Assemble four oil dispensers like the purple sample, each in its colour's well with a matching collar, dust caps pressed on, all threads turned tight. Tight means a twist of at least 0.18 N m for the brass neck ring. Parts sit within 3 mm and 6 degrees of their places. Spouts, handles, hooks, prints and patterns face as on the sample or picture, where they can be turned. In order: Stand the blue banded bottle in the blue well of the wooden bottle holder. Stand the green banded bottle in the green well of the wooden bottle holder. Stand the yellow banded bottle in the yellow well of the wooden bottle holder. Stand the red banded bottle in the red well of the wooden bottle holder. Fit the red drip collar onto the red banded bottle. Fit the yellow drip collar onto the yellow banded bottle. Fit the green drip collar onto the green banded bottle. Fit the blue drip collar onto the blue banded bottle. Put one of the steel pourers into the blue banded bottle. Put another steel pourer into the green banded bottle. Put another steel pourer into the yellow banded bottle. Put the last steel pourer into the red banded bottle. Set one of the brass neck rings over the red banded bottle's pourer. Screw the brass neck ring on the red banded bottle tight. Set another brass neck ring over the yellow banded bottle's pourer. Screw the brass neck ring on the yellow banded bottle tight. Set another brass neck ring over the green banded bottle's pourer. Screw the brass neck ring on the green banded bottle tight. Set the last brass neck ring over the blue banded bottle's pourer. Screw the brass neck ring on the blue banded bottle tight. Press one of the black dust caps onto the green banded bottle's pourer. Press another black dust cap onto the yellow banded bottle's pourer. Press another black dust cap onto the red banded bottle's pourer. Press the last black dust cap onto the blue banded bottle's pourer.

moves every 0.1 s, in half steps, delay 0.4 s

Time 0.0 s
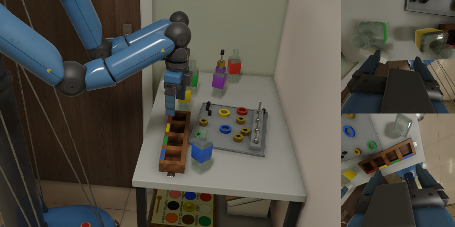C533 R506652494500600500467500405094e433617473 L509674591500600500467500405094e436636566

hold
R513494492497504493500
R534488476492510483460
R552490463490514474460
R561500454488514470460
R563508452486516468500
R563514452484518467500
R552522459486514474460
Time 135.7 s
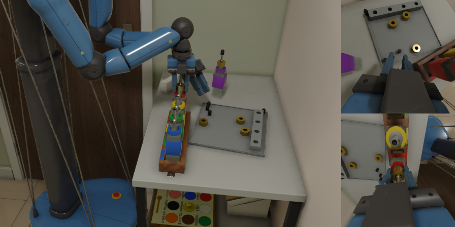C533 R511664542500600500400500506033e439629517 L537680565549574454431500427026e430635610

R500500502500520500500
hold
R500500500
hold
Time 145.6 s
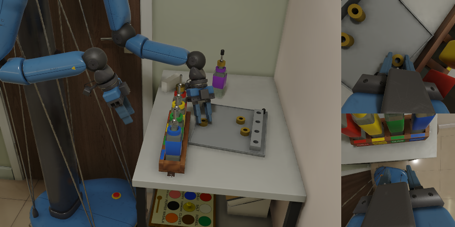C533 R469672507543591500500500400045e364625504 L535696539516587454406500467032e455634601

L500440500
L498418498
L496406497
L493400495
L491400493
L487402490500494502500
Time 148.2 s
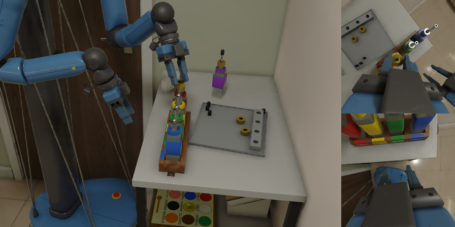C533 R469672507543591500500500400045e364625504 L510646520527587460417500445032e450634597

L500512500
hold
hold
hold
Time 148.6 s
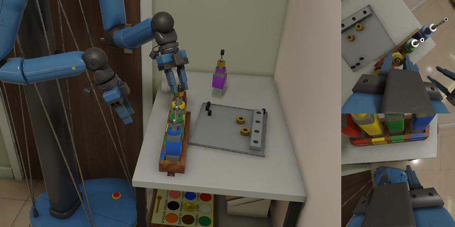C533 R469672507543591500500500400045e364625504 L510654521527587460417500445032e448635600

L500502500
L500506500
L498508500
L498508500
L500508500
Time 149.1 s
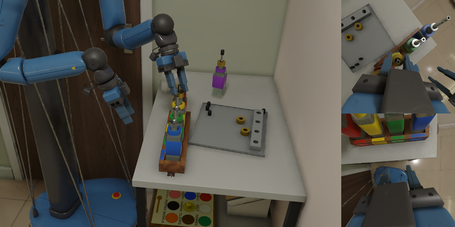C533 R469672507543591500500500400045e364625504 L510655521527587460417500445032e447635600

L500508500
hold
hold
L500504500500500500513
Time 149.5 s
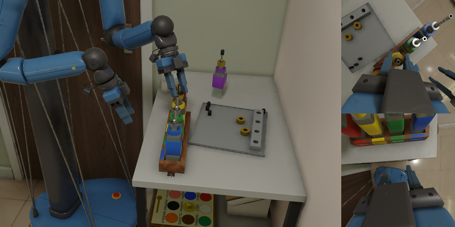C533 R469672507543591500500500400045e364625504 L510656521527588460417500445032e447635601

hold
hold
hold
hold
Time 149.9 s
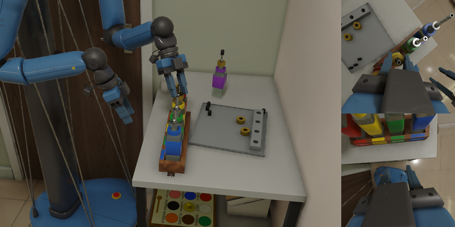C533 R469672507543590500500500400045e364625504 L510657521527587459417500445032e447635601

hold
L500502502507496505500
L500508502518488513500
L500514502524484518500
L499514504525482520500
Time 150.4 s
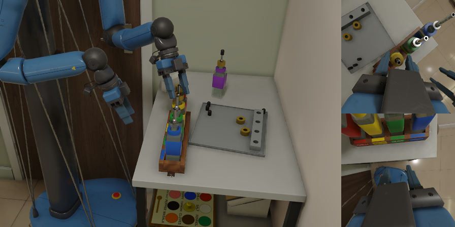C533 R469672507542591500500500400045e364625504 L510658521527587459417500445045e446635601

L497514504525482522500
L497514504525482524500
L497512506523482523500
L495510505523482523500
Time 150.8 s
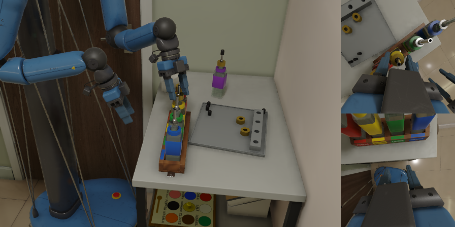C533 R469672507543590500499500400045e364625504 L510659521522593471421500439045e451634596

L495508503516464518500
L500504500507430509500
L500500500502408502500
L500498500500404500500
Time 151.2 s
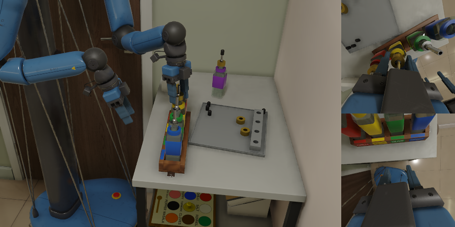C533 R469672507543591500499500400045e364625504 L510663522508599492431500428045e458631586

L498500500498404500500
L500500500498402500500
L500500500500402500500
L500500500500402500500
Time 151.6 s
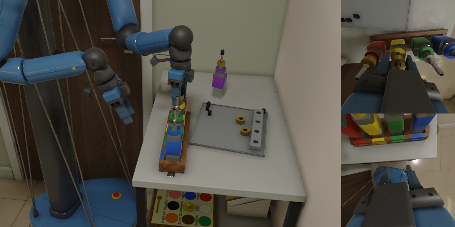C533 R469672507542591500500500400045e364625504 L509664522500600500472500404045e462629582

L500500500500402500500
L500498500500402500500
L500498500500402500500
L500500500500402500500
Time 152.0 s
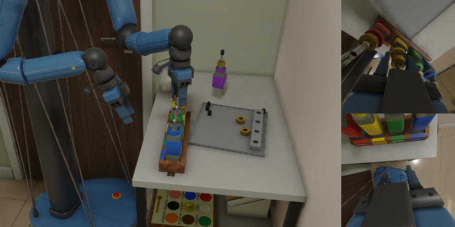C533 R469672507543591500500500400045e364625504 L509664522500600500545500411045e462629582

L500500500500402500500
L500500500500402500500
L500500500500424500500
L500500500500464500500
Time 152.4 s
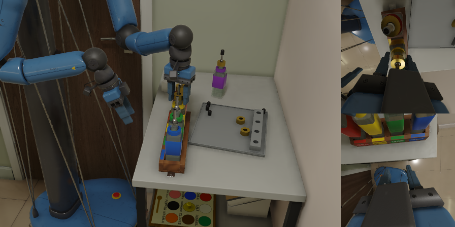C533 R469672507543591500500500400045e364625504 L509664522500600500594500466045e462629582

hold
hold
L498498500500500500476
hold
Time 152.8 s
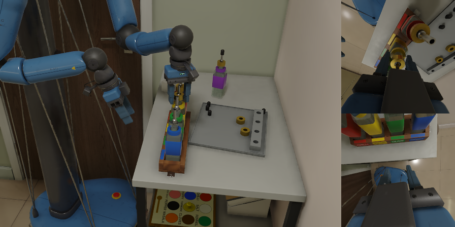C533 R469672507543591500500500400045e364625504 L509664522500600500594500533045e462629582

hold
hold
hold
L500500502
hold
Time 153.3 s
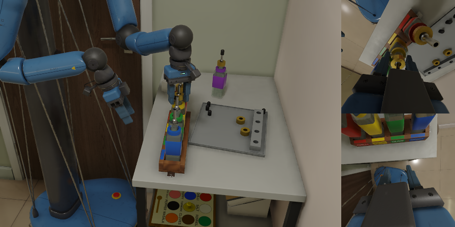C533 R469672507543591500500500400045e364625504 L509664522500600500593500537045e462629582

hold
L500500500500524500500
L500500500500568500500
L500500500500596498500
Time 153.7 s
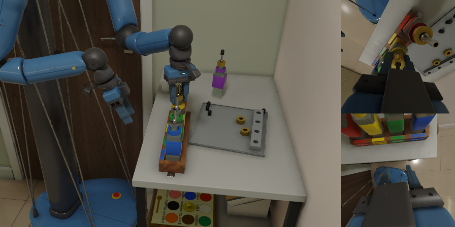C533 R469672507543591500500500400045e364625504 L509664522500600500593500537033e462629582

L500500500500604498500
L502500500500606500500
L502500500500606500500
L500500500500606500500
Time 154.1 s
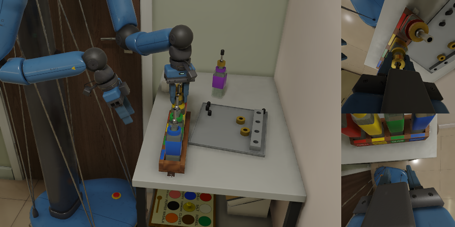C533 R469672507543591500500500400045e364625504 L509664522499600500599501513033e462629582

L500500500498606500500
L500500500498606500500
L500500500500606500500
L500500500500604500500
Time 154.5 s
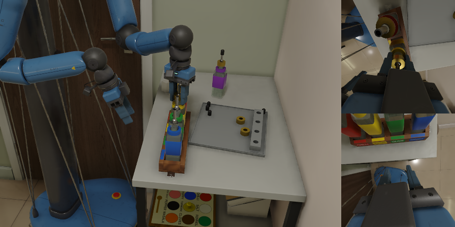C533 R469672507543591500500500400045e364625504 L509664522500600500578501438033e462629582

L500500500500604500500
L500500500500606500500
L500500500500606500500
L500500500500606500500
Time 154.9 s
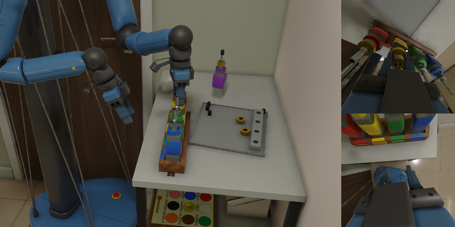C533 R469672507543591500500500400045e364625504 L509664522500600500508500400033e462629582

L500500500500606500500
L500500500500606500500
L500500500500606500500
L500500500500604500500
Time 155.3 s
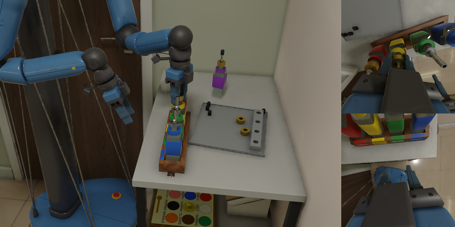C533 R469672507543591500500500400045e364625504 L509664522500600500433500425033e462629582

L500500500500604500500
L500500500500606500500
L500500500500606500500
L500500500500606500500
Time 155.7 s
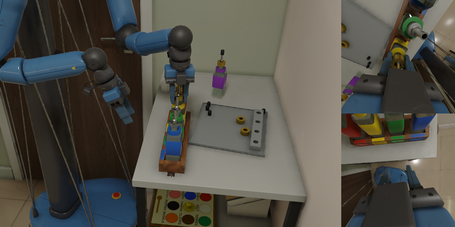C533 R469672507543591500500500400045e364625504 L509664522500600500400500497033e462629582

L500500500500606500500
L500500500500604500500
L500500500500606500500
L500500500500606500500
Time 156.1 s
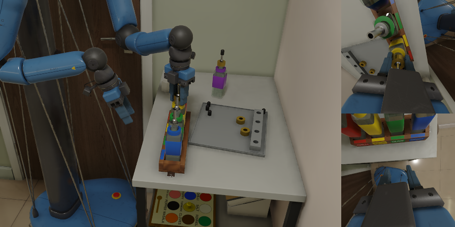C533 R469672507543591500500500400045e364625504 L509664522500600500429500570033e462629582

L500500502500606500500
L500500502500580498512
L500500500500538498500
hold
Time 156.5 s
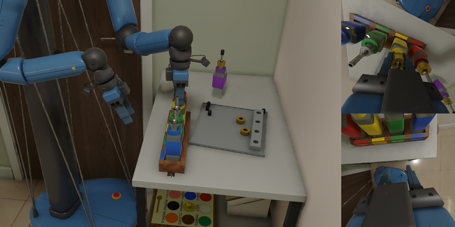C533 R469672507543591500500500400045e364625504 L509664522500600500502500600033e462629582

hold
hold
hold
hold
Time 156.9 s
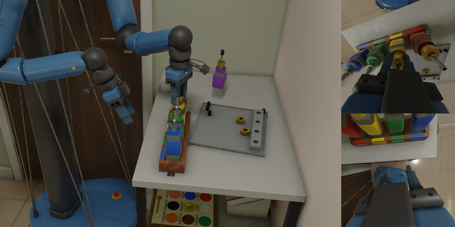C533 R469672507543591500500500400045e364625504 L509664522500600500556500583033e462629582

hold
L500500500500456500500
L500500502500410500500
L500498502500396500500
L500498500500394500500
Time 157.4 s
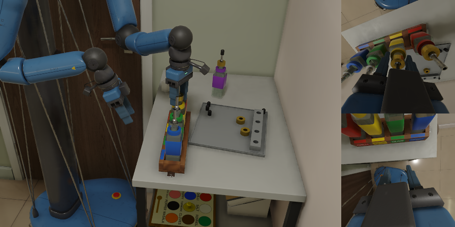C533 R469672507543591500500500400045e364625504 L509664522500600500556500583045e462629582

L500500500500394500500
L500500500500396502500
L500498500500396502500
L500498500500394500500
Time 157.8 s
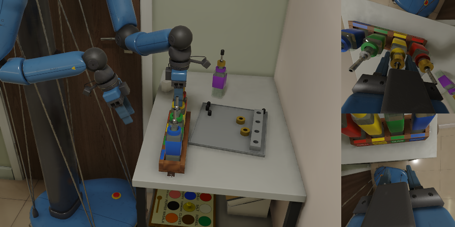C533 R469672507543591500500500400045e364625504 L509664522500600500496500600045e462629582

L500500500500394500500
L498500500500394500500
L500498500500394500500
L500498500500396500500
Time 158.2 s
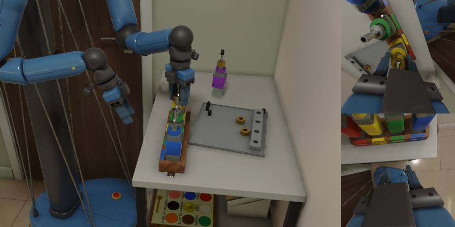C533 R469672507543591500500500400045e364625504 L509664522500600500425500566045e462629582

L500500500500396500500
L500500500500394500500
L500498500500394500500
L500498500500394500500
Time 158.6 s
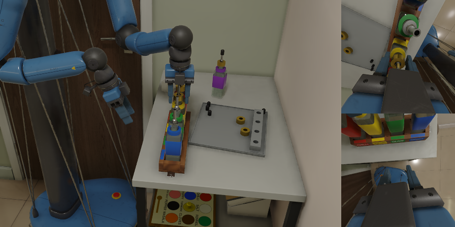C533 R469672507543591500500500400045e364625504 L509664522500600500401500490045e462629582

L500500500500394500500
L500500500500396500500
L500498500500396500500
L500498500500394500500
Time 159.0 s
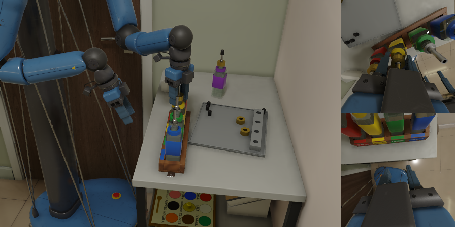C533 R469672507543591500500500400045e364625504 L509664522500600500439500421045e462629582

L500500500498394500500
L500500502498394500500
L500500502500394500500
L498498500500396500500
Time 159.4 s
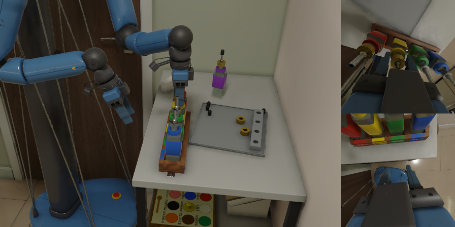C533 R469672507543591500500500400045e364625504 L509664522500600500515500401045e462629582

L498498500500396500500
L500500500500394500476
L500500500500394500500
L500498500500402500500
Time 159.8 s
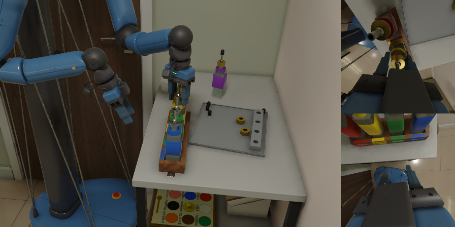C533 R469672507543591500500500400045e364625504 L509664522500600500582500443045e462629582

L500498500500440500500
L500500500500488500500
L500500500500542500500
L500500500500586500500
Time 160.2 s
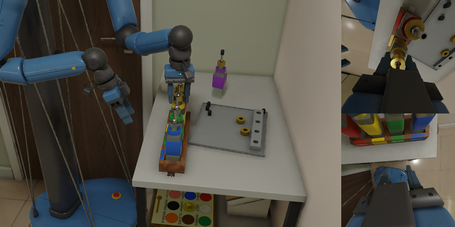C533 R469672507543591500500500400045e364625504 L509664522500600500598500520044e462629582

L500500500500602500500
L500500500500604500500
L500500500500606500500
L500500500500606500500
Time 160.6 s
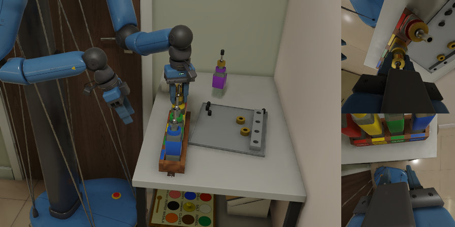C533 R469672507543591500500500400045e364625504 L509664522500600500599500514032e462629582

L500500500500606500500
L500500500500606500500
L500500500500606500500
L500500500500606500500
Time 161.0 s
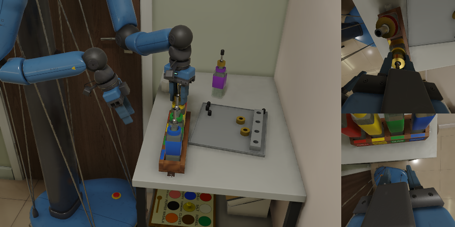C533 R469672507543591500500500400045e364625504 L509664522500600500578500438032e462629582

L500500500500606500500
L500500500500604500500
L500500500500604500500
L500500500500606500500
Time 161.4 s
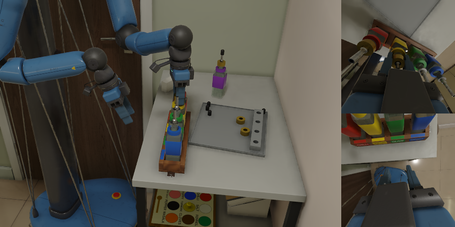C533 R469672507543591500500500400045e364625504 L509664522500600500508500400032e462629582

L500500500500606500500
L500500500500606500500
L500500500500606500500
L500500500500606500500
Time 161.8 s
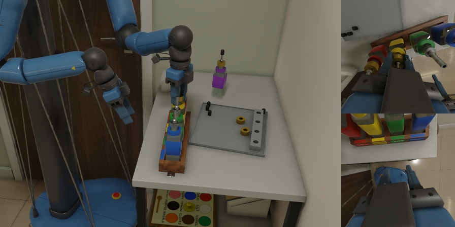C533 R469672507543591500500500400045e364625504 L509664522500600500434500425032e462629582

L500500502500606500500
L500500502500606500500
L500500500500606498500
L500500500500604498500
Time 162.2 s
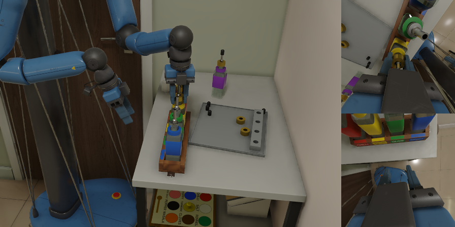C533 R469672507543591500500500400045e364625504 L509664522500600500400500497032e462629582

L500500500500604500500
L500500500500606500500
L500500500500606500500
L500500500500606500500
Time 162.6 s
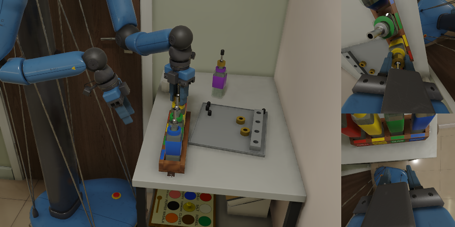C533 R469672507543591500500500400045e364625504 L509664522500600500429500571032e462629582

L500500500500606500500
L500500500500598500513
L500500500500560500500
hold
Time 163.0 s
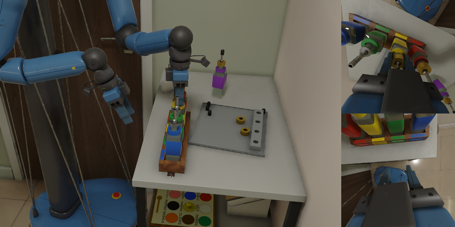C533 R469672507543591500500500400045e364625504 L509664522500600500503500600032e462629582

hold
L500500500500500500500
hold
hold
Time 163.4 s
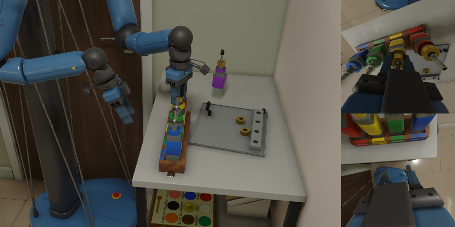C533 R469672507543591500500500400045e364625504 L509664522500600500556500583032e462629582

hold
L500498502500454500500
L500498500500410500500
L500500500500396500500
L500500500500396500500
L500500500500396500500
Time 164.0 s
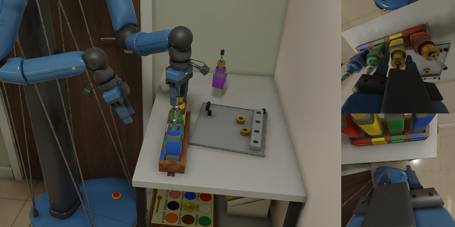C533 R469672507543591500500500400045e364625504 L509664522500600500556500583045e462629582

L500498500500394500500
L500498500500394500500
L500498500500394500500
L500500500500394500500
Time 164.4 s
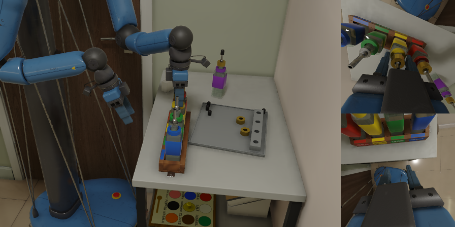C533 R469672507543591500500500400045e364625504 L509664522500600500486500599045e462629582

L500500500500394500500
L500500500500396500500
L500498500500396500500
L500498500500394500500
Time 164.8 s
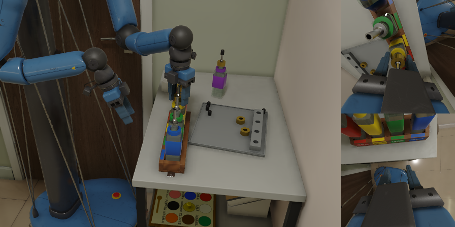C533 R469672507543591500500500400045e364625504 L509664522500600500418500557045e462629582

L500498500500394500500
L500500500500394500500
L500500500500396500500
L498500500500396500500
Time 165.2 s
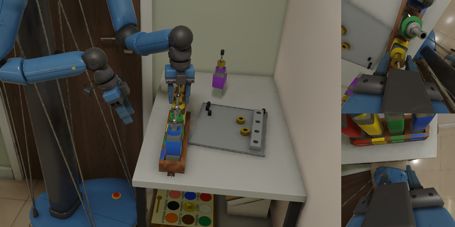C533 R469672507543591500500500400045e364625504 L509664522500600500402500480045e462629582

L498498500500394500500
L500498502500394500500
L502498502500394500500
L500500500500394500500
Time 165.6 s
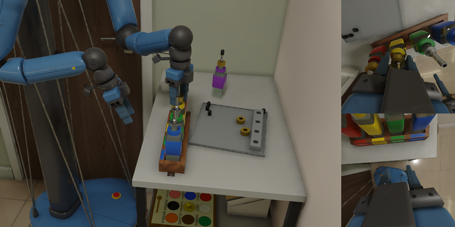C533 R469672507543591500500500400045e364625504 L509664522500600500447500415045e462629582

L500500500498396500500
L500500500498396500500
L500498500500394500500
L500498500500394500500
